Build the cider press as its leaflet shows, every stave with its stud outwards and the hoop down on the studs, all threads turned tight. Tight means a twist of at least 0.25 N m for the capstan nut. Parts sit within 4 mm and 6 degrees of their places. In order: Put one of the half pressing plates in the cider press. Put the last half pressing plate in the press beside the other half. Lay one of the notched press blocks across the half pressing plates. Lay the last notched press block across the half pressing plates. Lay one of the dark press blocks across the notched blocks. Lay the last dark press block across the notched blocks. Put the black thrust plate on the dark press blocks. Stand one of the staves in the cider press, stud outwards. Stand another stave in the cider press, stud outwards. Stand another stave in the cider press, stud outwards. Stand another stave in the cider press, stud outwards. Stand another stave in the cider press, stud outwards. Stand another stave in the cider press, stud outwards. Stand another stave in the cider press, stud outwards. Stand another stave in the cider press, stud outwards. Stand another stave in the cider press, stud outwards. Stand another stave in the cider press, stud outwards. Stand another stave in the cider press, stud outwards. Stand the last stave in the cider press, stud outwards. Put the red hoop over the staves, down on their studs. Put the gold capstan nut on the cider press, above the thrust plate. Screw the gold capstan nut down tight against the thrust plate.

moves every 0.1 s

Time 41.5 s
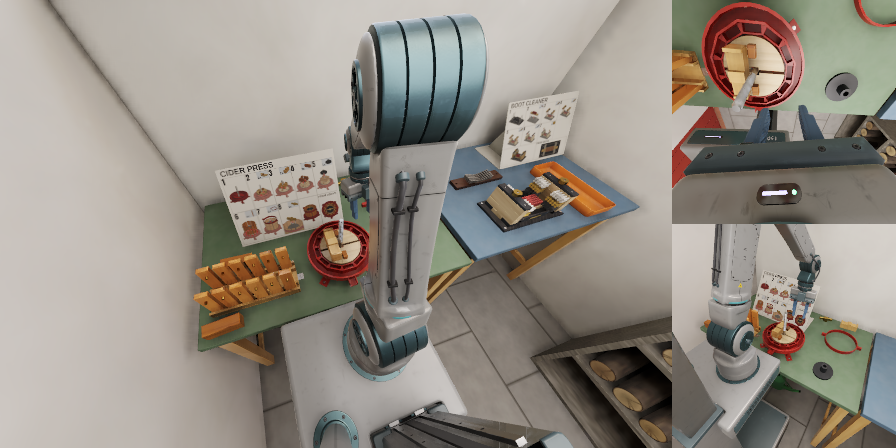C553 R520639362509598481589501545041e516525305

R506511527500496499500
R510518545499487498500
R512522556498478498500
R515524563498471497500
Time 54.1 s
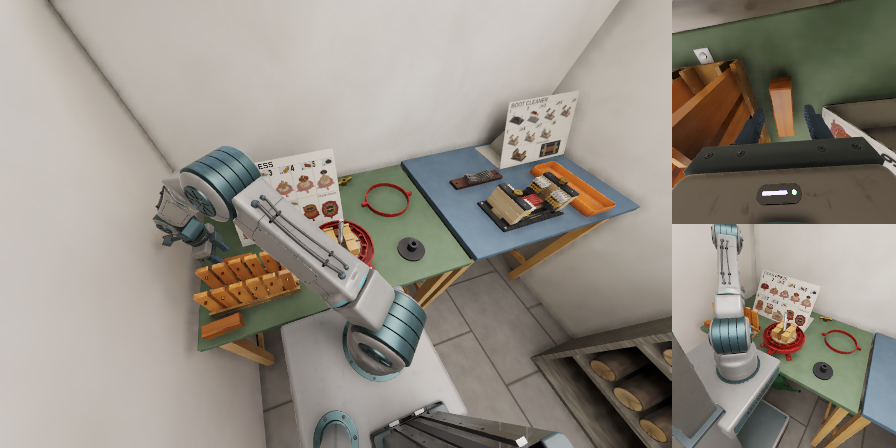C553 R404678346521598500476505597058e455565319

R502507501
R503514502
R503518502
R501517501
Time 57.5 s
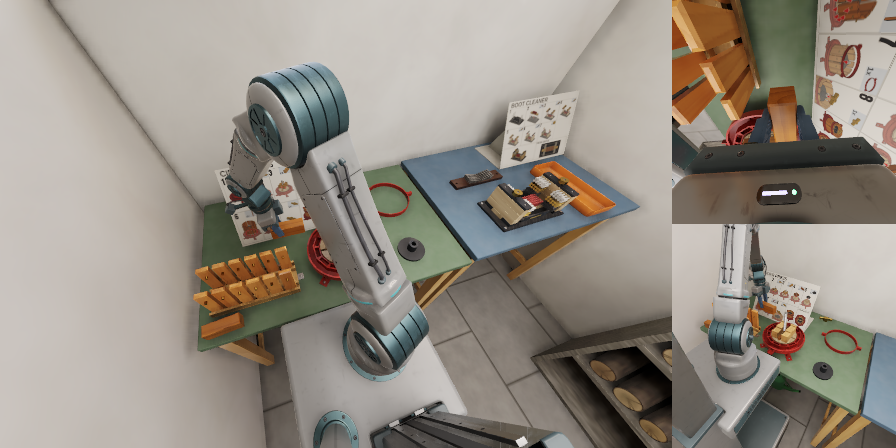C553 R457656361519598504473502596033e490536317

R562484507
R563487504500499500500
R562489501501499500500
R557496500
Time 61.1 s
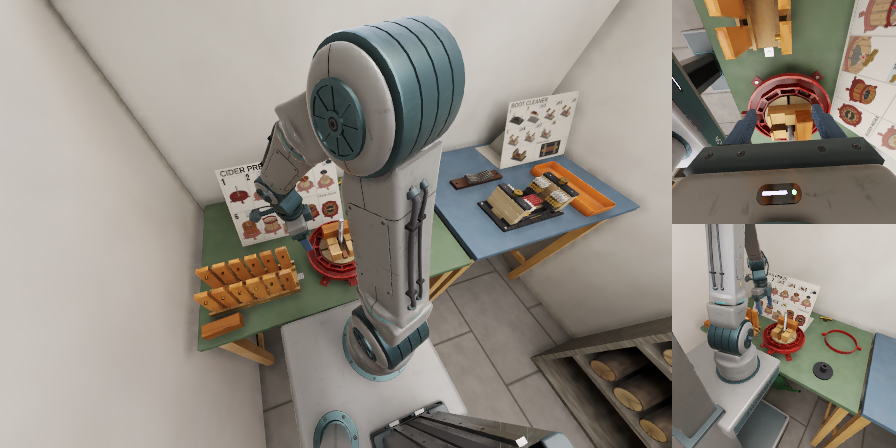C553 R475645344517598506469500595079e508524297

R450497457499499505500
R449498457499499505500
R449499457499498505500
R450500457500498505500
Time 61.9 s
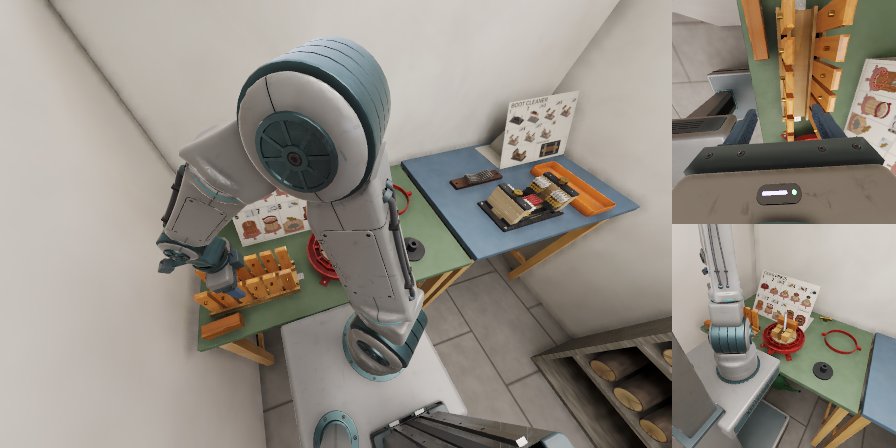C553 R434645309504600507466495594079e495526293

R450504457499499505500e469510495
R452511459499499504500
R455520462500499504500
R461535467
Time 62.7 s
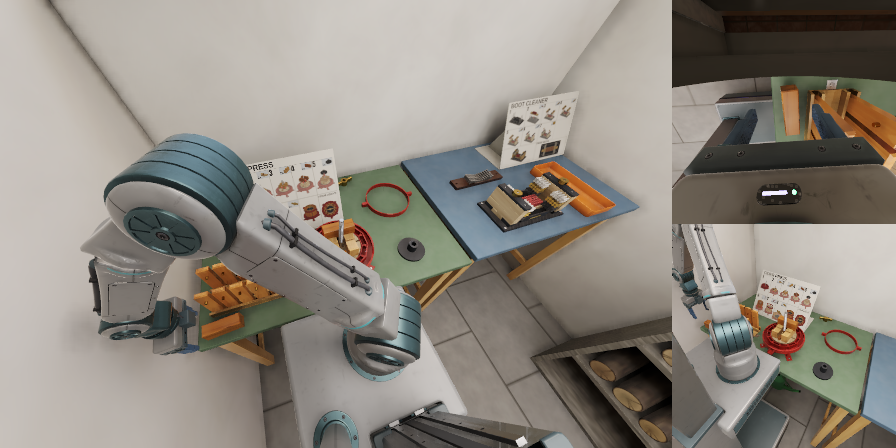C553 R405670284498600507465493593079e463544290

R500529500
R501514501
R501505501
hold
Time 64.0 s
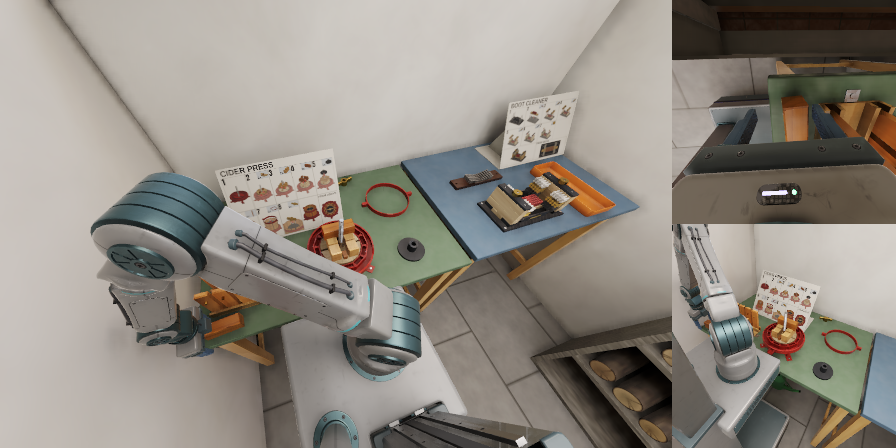C553 R406687285497600506464493593079e453553289

hold
hold
hold
R501500500500500500460
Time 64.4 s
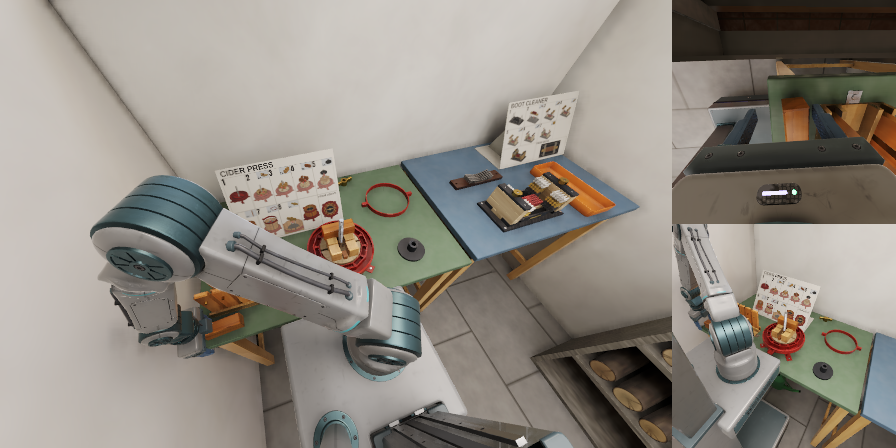C553 R405688285497600506464493593079e452554289

R501500500500500500460
R500500500500500500460
R500500500500500500460
R500500500500500500490
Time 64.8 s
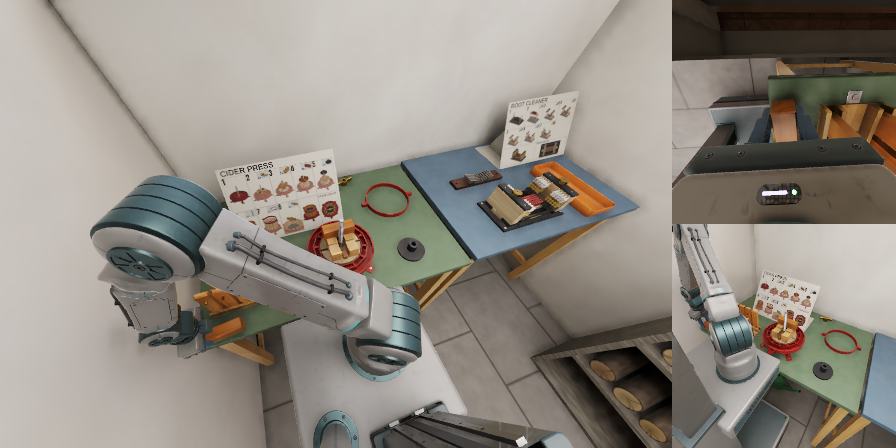C553 R406688285497600506464493593034e452554289

R500500500500500500490
R500500500500500500490
R500500500500500500490
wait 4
R500487500
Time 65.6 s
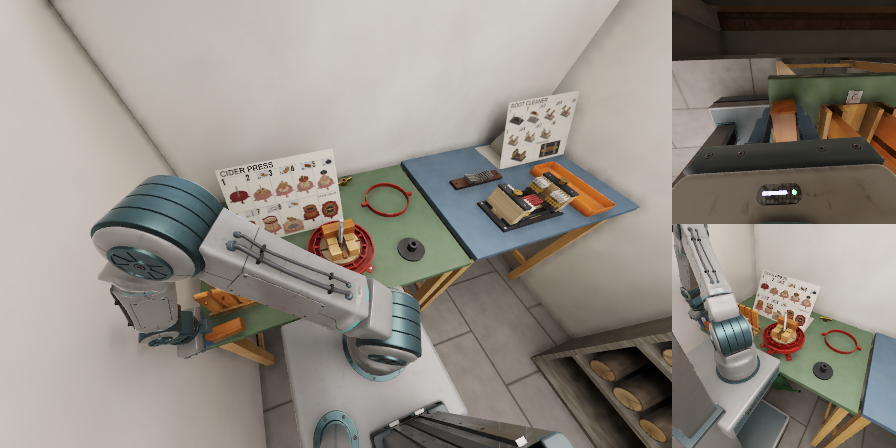C553 R406688285497600506464493593033e452554289

R501472501
R503453502
R507442504
R512436508
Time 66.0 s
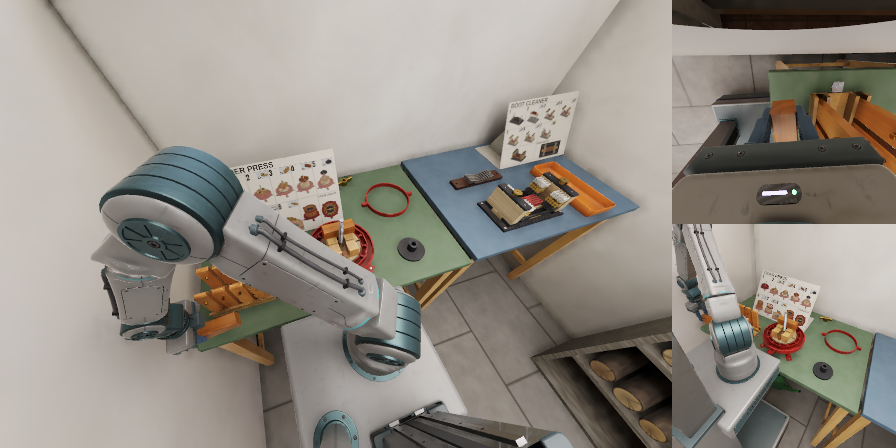C553 R407672286497600506464493593033e463544290

R519438513499501500500
R529445519499501499500
R538454525498501499500
R546468531498501499500
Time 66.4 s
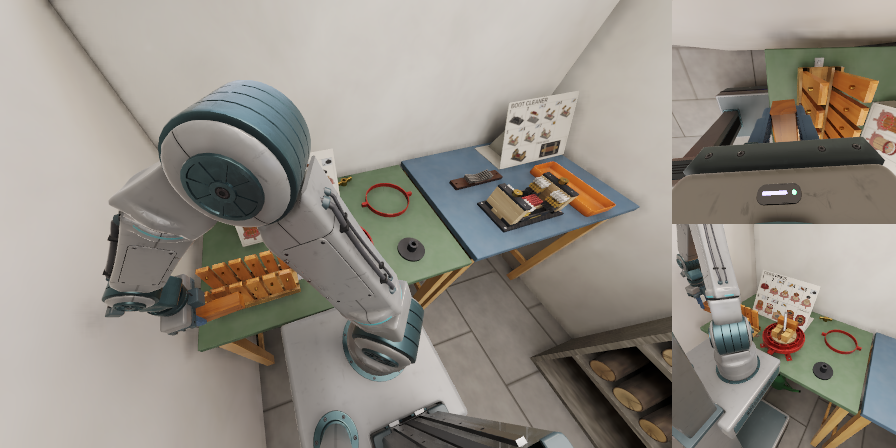C553 R417649293497600505465494593033e484531292

R551480535498502499500
R554491537
R556496537499502498500
R557499537
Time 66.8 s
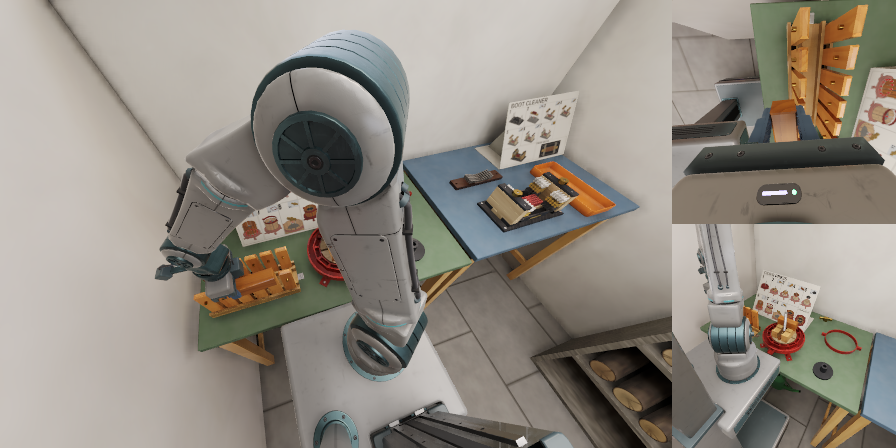C553 R439644307498600503467497594033e502524291

R556500537499502499500
R556500538498502499500
R556500538
R556501538499501499500
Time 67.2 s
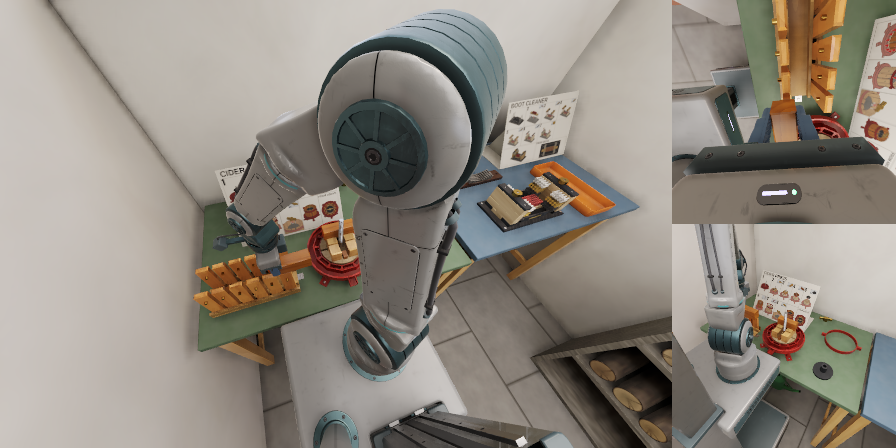C553 R461644322499600500469499595033e513521288

R556502537499501499500
R555503538499501498500
R555506538
R551512535500501499500
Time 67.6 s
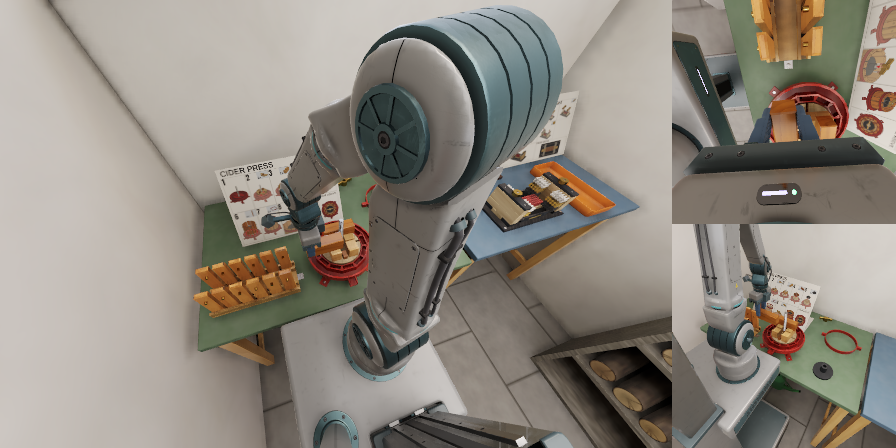C553 R481645335499600499470501595033e517521289

R544518530
R529522520
R514522510
R504514503
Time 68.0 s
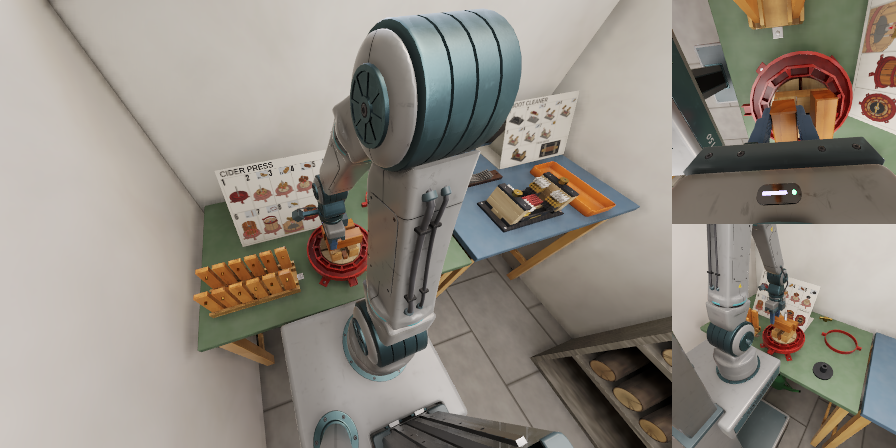C553 R496654345499600498471501596033e516523299

hold
hold
hold
R500505503501501499500
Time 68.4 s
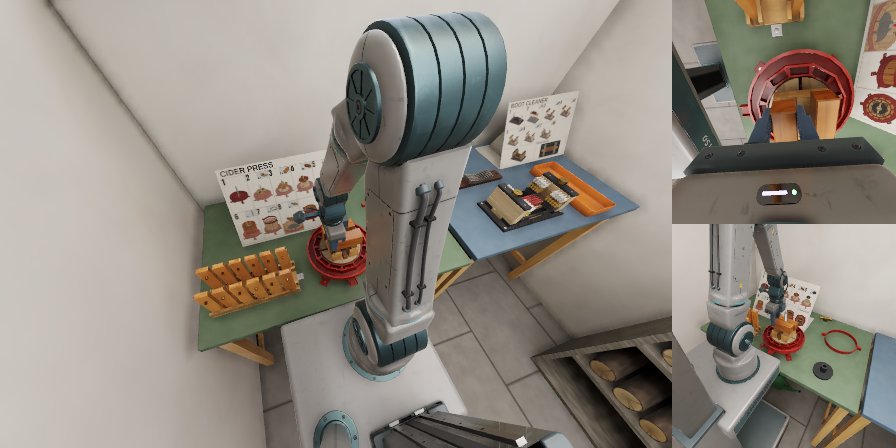C553 R497655346499600499470501596033e516523300

R500509504
R500512503500501499500
R500511502
R500507500
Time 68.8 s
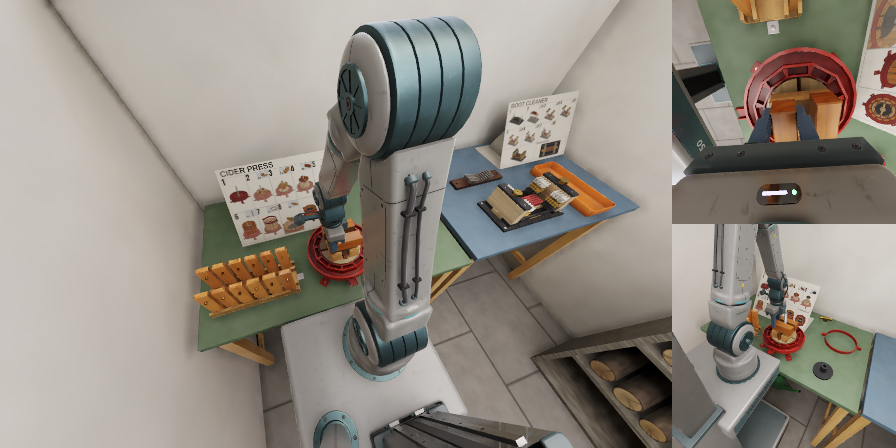C553 R497659347500600499472501596033e514525305

hold
hold
hold
R501500500500500500510
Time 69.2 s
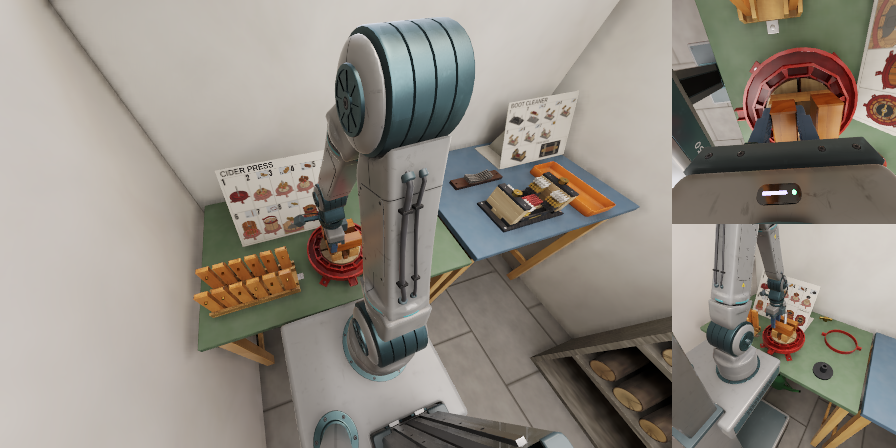C553 R497660347500600499472501596033e514525306

R501500500500500500507
hold
hold
hold
hold
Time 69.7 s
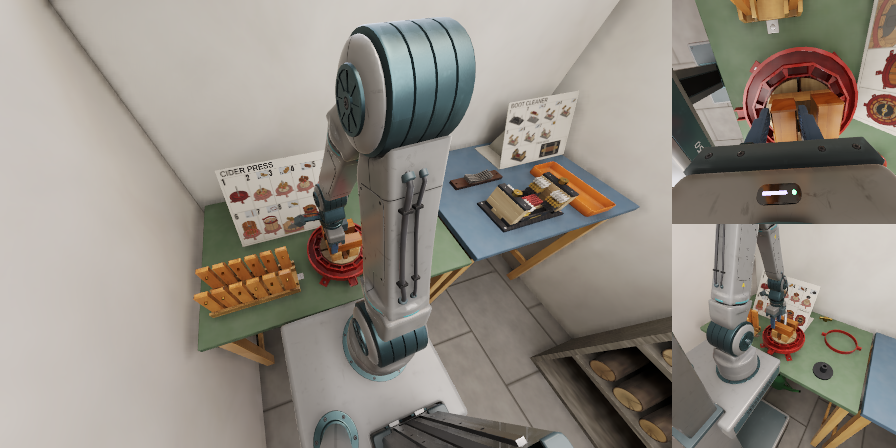C553 R497660347500600499472501596040e514525306

R500486500
R500470500
R503451502501503500500
R507442504500507499500
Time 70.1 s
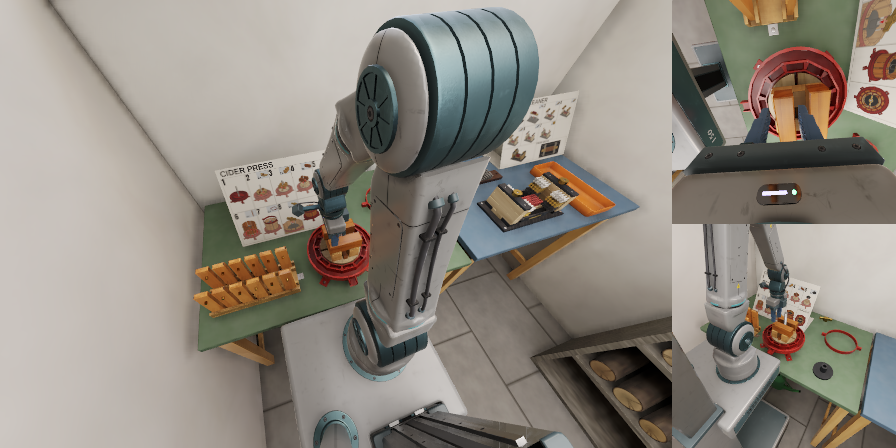C553 R498646347501600500474500597040e517522295

R515445509500513497500
R524459515500519496515
R535485522500525495500
R543509527500529494500
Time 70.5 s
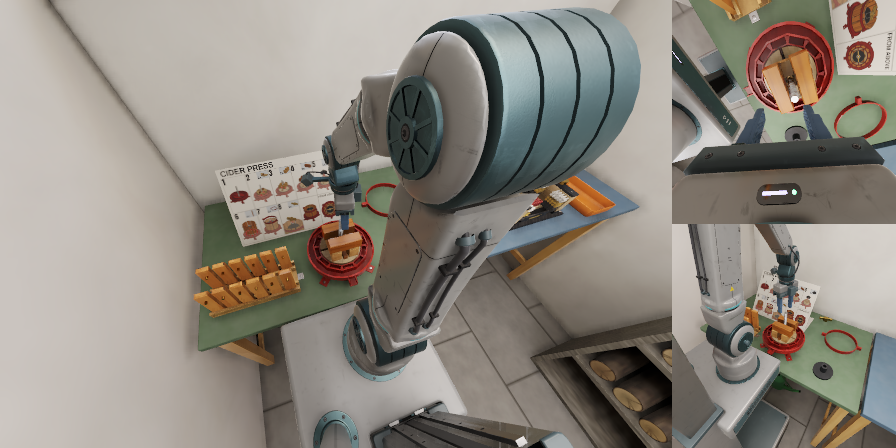C553 R508633354506600499502501600055e522521286

R549527526499532493500
R553536523498534493500
R556540517498536493500
R557541513497536493500e496518554
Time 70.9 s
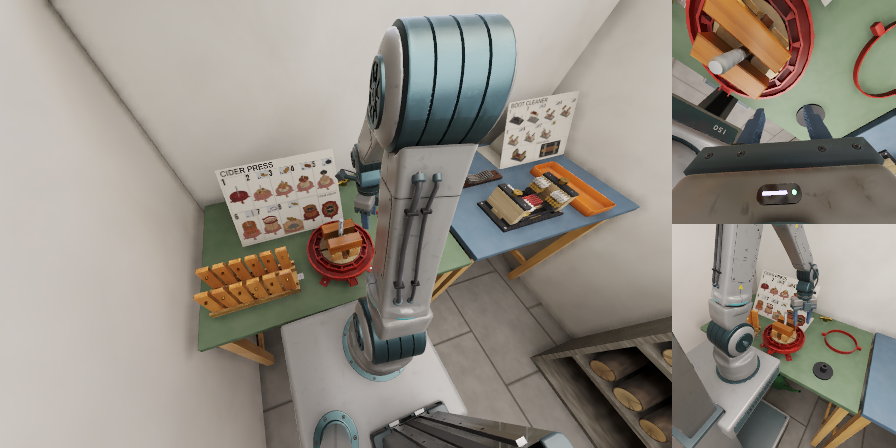C553 R527645361513599492543502590055e520524304

R558541508497536493500
R558541504496535494500
R558541500495535494500
R557540499494534495500
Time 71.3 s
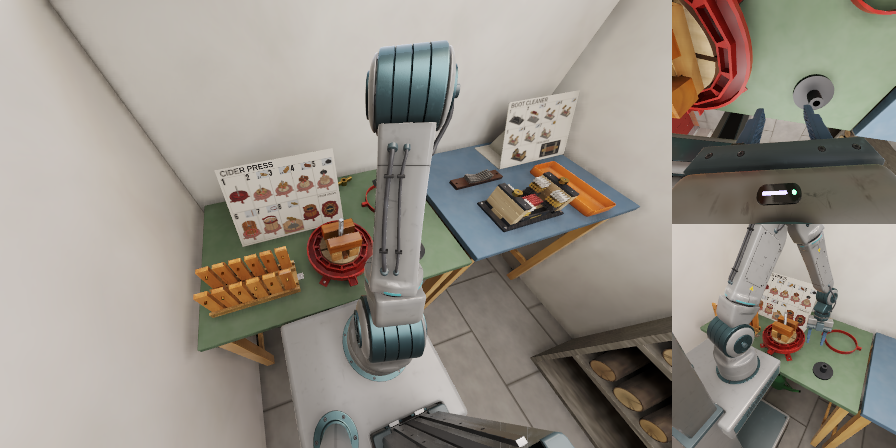C553 R553664363513596477585501553055e522534327

R554538498495529496500
R551535497497523498500
R540527497498513499500
R528518498499505499500
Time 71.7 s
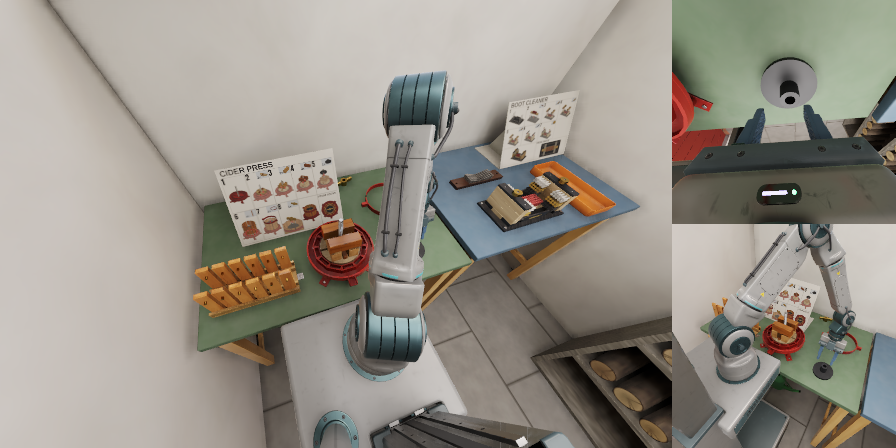C553 R570676362508595469596501528055e532547343

R513509500
hold
hold
hold
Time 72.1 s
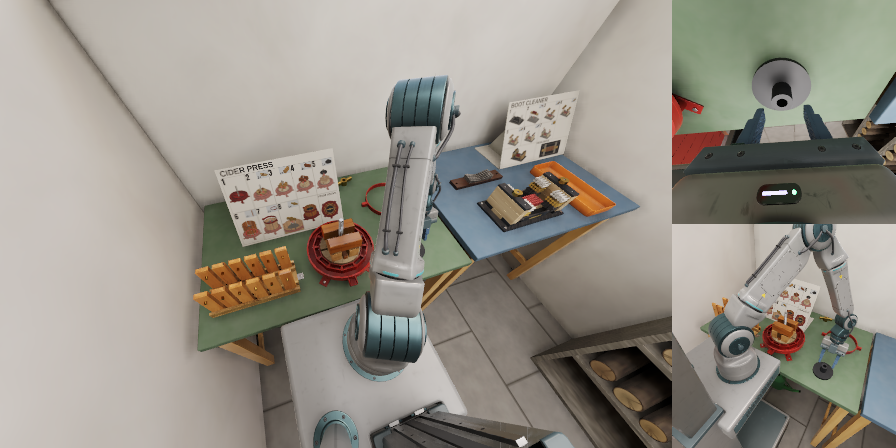C553 R573678362509595469596500528055e535549345

hold
R499508500501500501500
R497516501
R498519501
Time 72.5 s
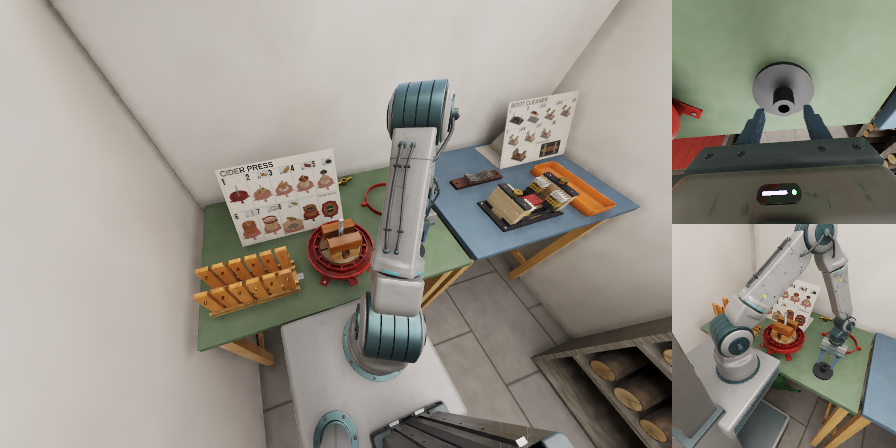C553 R573681362508595470596501528055e536551346

R499517501
R500514500
R500513500
R500510500
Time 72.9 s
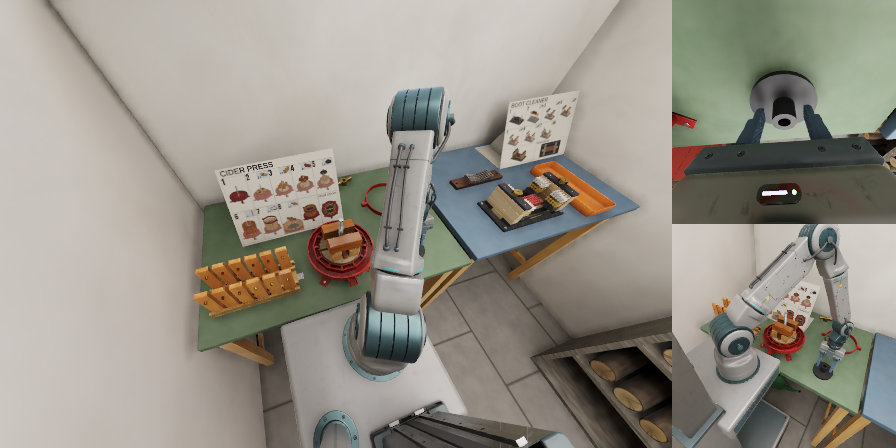C553 R572688362508595470596501528055e537555350

R500507500
R500503500
hold
hold
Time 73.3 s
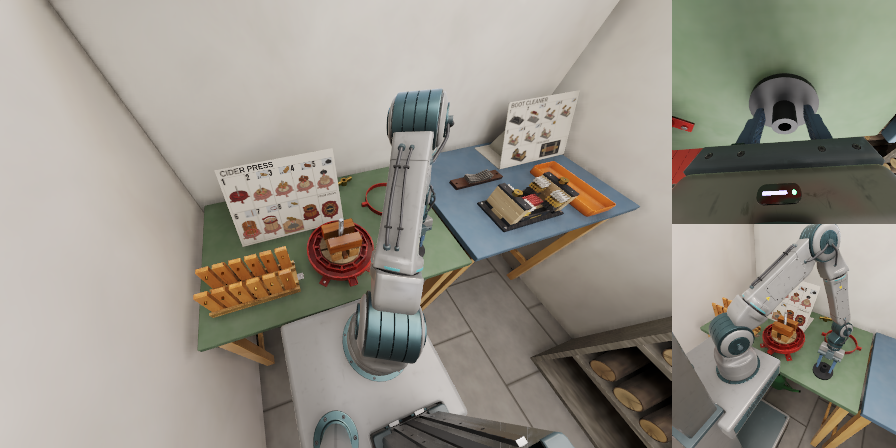C553 R572689362508595470596501528055e537556350

R500500500500500500460
R500500500500500500460
R500500500500500500465
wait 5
R499489500
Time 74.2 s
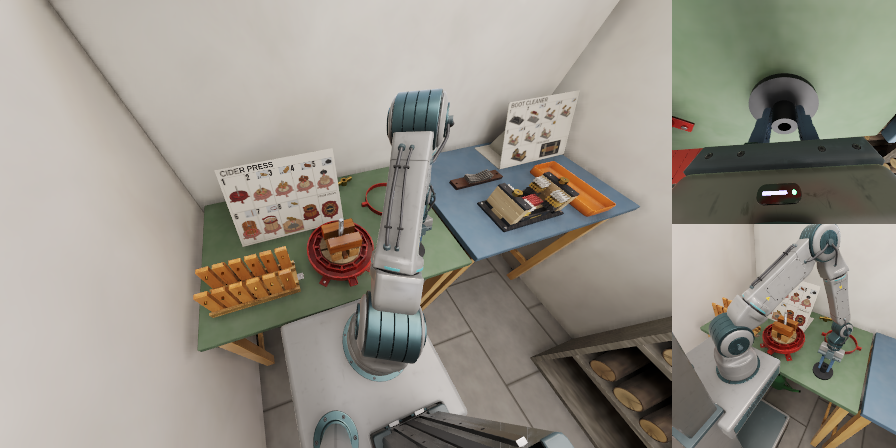C553 R572689362508595470596501528033e537556350

R498475499
R495456499
R489442499
R480438499
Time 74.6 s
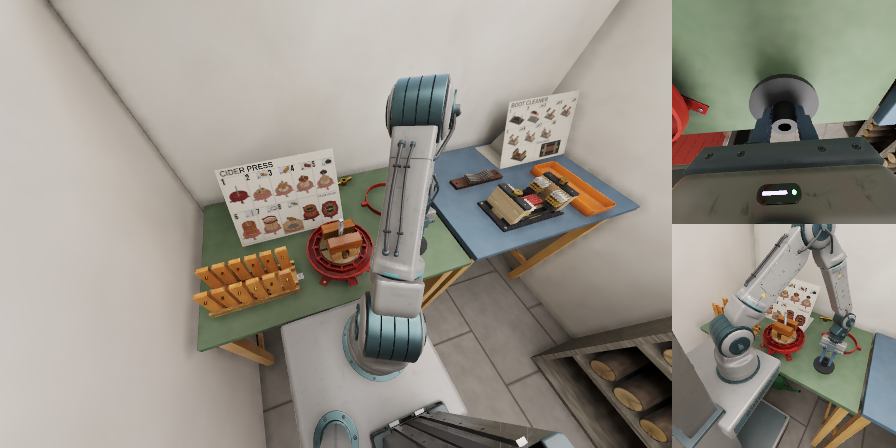C553 R570675362508595470596501528033e533546341

R471441498
R463448497
R458452497
R453457496
